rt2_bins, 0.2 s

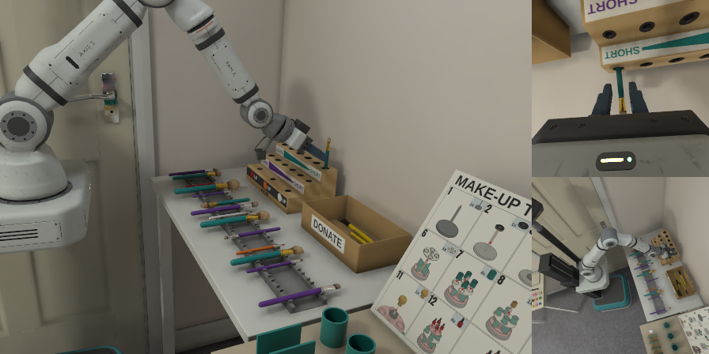R 769 27 154, 84 3 -55, -2 100 3, 26. Camera 259 -1057 522, 29 89 -35, 95 -30 4

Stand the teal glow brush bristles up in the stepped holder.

0 107 129 128 158 137 107 194
